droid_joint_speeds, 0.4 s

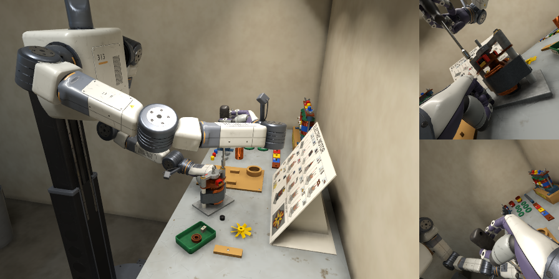R joints 65 4 -67 37 141 -97 -14, 499 66 326, -96 24 -15, 24 97 2, 26, tips 16 23 124, 25 64 126, 6 64 126, -10 43 56, -22 41 51. L joints -21 -4 -10 95 -12 2 4, 466 90 18, 63 -11 -77, -76 13 -64, 0, tips 21 -44 80, 17 -48 124, 6 -44 74, -10 -41 66, -22 -39 60. Torso joints 905. Base. Camera 668 -846 644, -22 89 -39, 97 24 -1

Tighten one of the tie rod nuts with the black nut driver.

[0.08, -0.19, -0.01, -0.37, -0.02, -0.25, -0.12, 0.89, 0.000, 0.000, 0.000, 0.000, 0.000, 0.000, 0.000, 0.000, 0.000, 0.000, 0.000, 0.000, 0.000, 0.000, 0.000, 0.00, 0.00, 0.00, 0.00, 0.00, 0.00, 0.00, 1.00, 0.000, 0.000, 0.000, -0.002, -0.005, 0.001, 0.000, 0.000, 0.000, 0.000, 0.000, 0.000, 0.000, 0.000, 0.000, 0.000, 0.000, 0.000, 0.000]
